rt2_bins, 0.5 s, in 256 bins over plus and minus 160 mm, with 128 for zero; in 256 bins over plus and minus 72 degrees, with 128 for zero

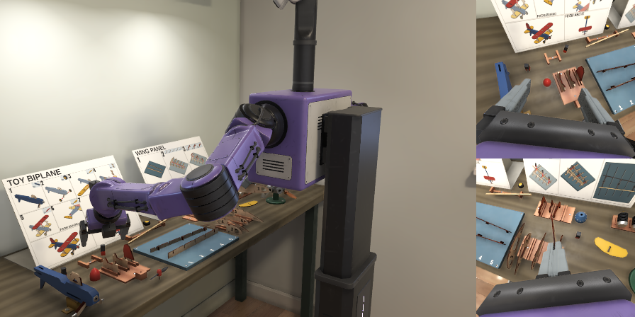R 407 -256 142, 58 28 -77, 43 -90 0, 2. L 432 419 147, 57 -31 -76, -48 -88 0, 94. Base. Camera -497 1136 628, 55 -81 -22, -83 -56 1

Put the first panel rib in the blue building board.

0 130 168 126 127 128 123 254 128 128 128 128 128 128 0 128 128 128
